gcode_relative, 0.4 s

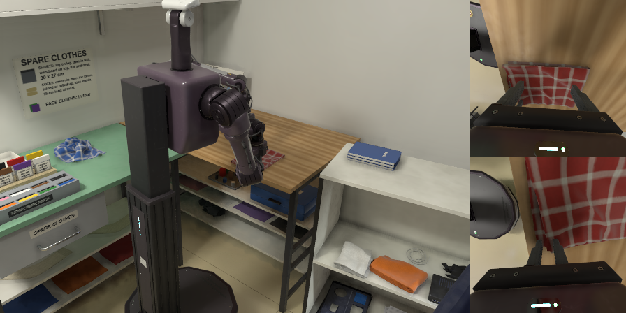R 459 -15 823, 13 1 -99, 98 13 13, 22. L 544 134 891, 3 -21 -98, 99 13 0, 96. Base. Camera -761 -1112 1661, 63 64 -43, 72 -69 2

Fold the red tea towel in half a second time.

T1 G91 G1 X0.0 Y0.1 Z-7.2 A0.0 B0.3 C0.0 S21.6
T2 G91 G1 X-0.3 Y0.8 Z0.1
